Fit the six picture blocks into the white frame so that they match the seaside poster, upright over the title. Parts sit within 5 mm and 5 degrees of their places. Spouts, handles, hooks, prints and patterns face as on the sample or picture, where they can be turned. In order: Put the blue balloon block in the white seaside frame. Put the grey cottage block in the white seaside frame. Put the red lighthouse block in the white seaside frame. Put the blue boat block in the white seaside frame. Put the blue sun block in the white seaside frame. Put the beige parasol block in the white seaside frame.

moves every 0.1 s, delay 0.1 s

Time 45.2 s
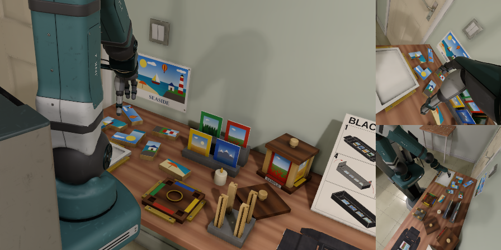C529 R462614475499600500511500599096t515488623i521606624m504606625e456509375

hold
Rm500498500
Ri498500500m500481499
Ri496500500m500456485
Ri495500500m501444462
Ri496500500m502457456
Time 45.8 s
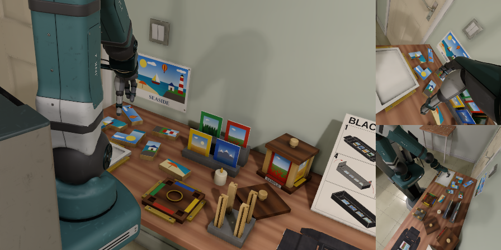C529 R462614475499600500511500599087t515488623i519605624m504575619e456509375

Rm502480467
hold
Rm501498493
Rm500500495
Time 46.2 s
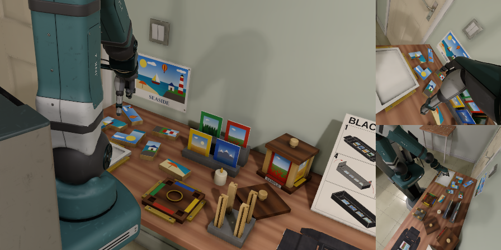C529 R462614475499600500511500599072t515488623i516605624m506544579e456509375

Rm500500496 B500500497
B500500490
B500500480
B500500470
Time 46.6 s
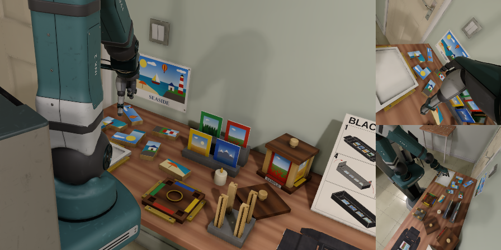C529 R464614475499600500513500599072t515488623i516605624m506544574e456509375

R501500500 B500500461
B500500453
B500500445
B500500437
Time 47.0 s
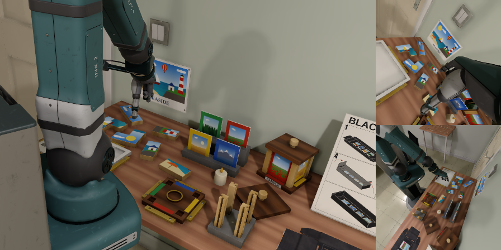C529 R477614472499600500525500597072t515488623i516605624m506544574e457509374

B500500431
R501500499 B500500426
B500500423
B500500420
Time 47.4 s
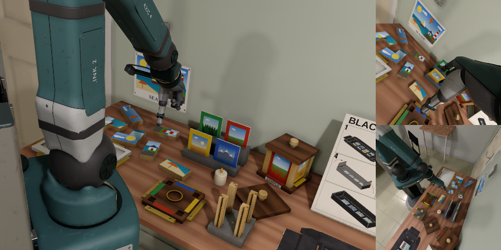C529 R496614465499600500542500591072t515488623i516605624m506544574e458509372

B500500418
B500500417
B500500418
B500500420
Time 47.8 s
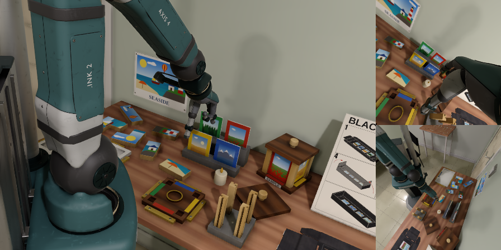C529 R520614448499600500565500576072t515488623i516605624m506544574e459509369

B500500424
B500500429
B500500434
B500500440
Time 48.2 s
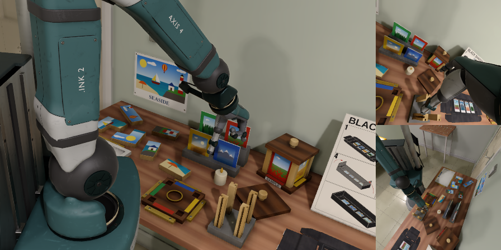C529 R534614432499600500579500562072t515488623i516605624m506544574e458509366

R500500500 B500500447
B500500455
B500500465
B500500474
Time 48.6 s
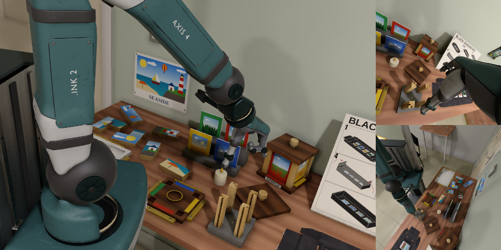C529 R544614415500600501588500547072t515488623i516605624m506544574e458509364

R500500500 B500500484
R500500501
B496500498
B489500496
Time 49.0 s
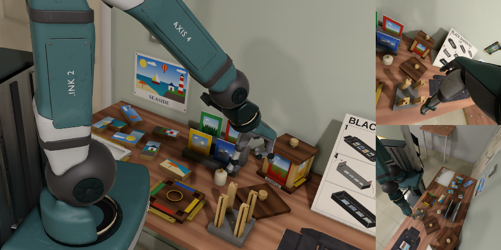C529 R546614412500600501590500543072t515488623i516605624m506544574e458509364

B480500492
R498499500 B472500488
B464500485
B457501482
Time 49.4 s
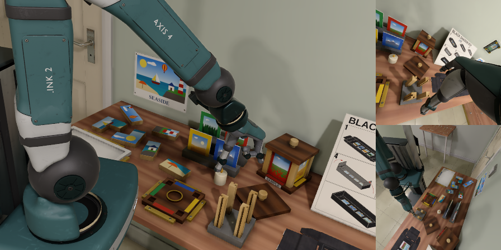C529 R538614411499600501591500541072t515488623i516605624m506544574e450509365

B450501479
B444501478
B440501477
B436502474
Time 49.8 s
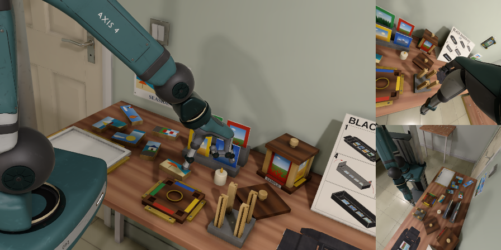C529 R518614409500600501594500535072t515488623i516605624m506544574e430509368

R500500499 B432502472
B429502472
B428502472
B428502471
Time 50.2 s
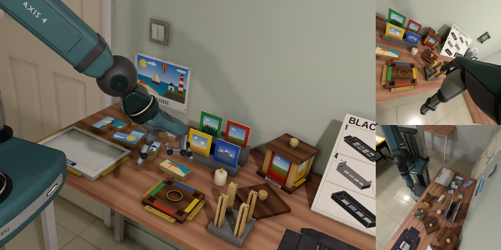C529 R496614408500600501596500528072t515488623i516605624m506544574e402509375

B429502472
B430502473
B432502473
B436502475
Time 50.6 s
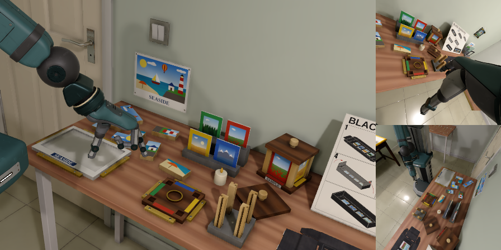C529 R469614410500600501598500520072t515488623i516605624m506544574e373509385

B441501477
B446501479
B452501480
B458501483
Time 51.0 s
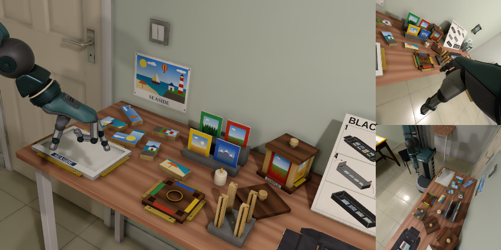C529 R445614414500600501599500512072t515488623i516605624m506544574e349509395

R501500500 B466501487
B474501490
B481500493
B489500497
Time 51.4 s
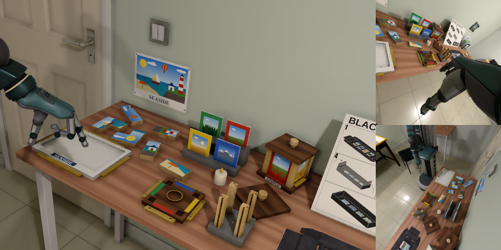C529 R434614416500600501600500509072t515488623i516605624m506544574e335509402

hold
hold
hold
hold
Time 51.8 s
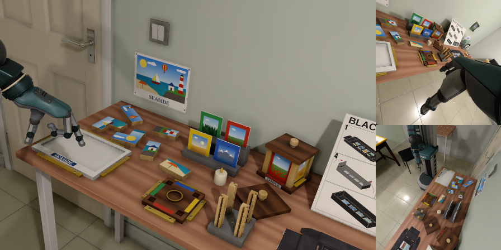C529 R432614417500600501600500508072t515488623i516605624m506544574e333509404

hold
hold
R501498505501499500500t500504501i500492501
R502496513502498500500t500512501i500483501
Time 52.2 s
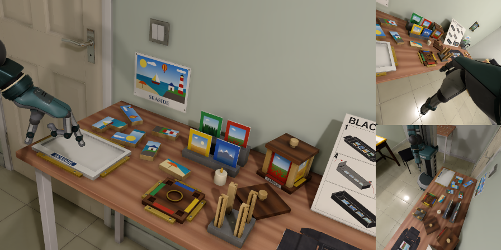C529 R432614417500600501600500508072t515488623i516605624m506544574e333509404

R505499527503496500500t500511501i500484501
R508503540503493500500t500513500i500488500
R510507549503491500500t500511500
R511508554503491500500t500508501i500491500m500500499
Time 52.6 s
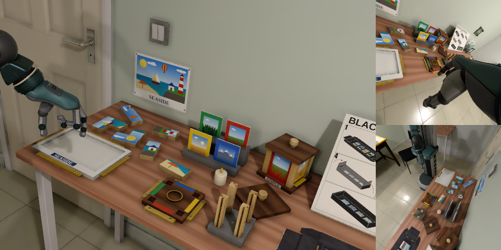C529 R434614429500600504599500516048t515502624i516587625m506544574e336509404

R511510556504491500500t500505500i500499500m499500500
R510511557504491500500t500508500i500493500m500500499
R509512557504492500500t500501499i500503500m500500501
R509512557503493500500
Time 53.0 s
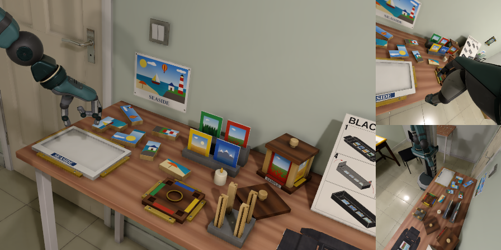C529 R439618452498600508596499528037t515511625i516581625m506544574e349510409

R510512557503493501500
R510512557503493501500t500499500
R510513556503494500500
R510514556504495500500
